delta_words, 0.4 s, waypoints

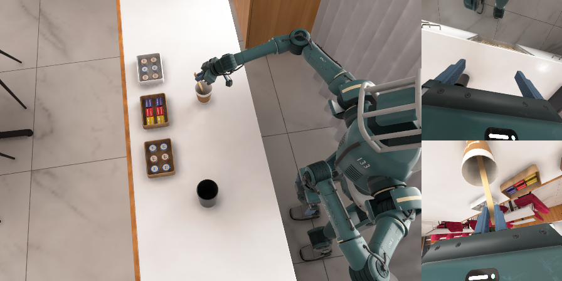R -66 1440 1043, -61 76 22, -34 0 -94, 13. L 306 1286 436, 0 100 0, 16 0 -99, 110. Camera 2515, -1 89 45, 100 1 0

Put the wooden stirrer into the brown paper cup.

R down 12 tipaway 0 close 12
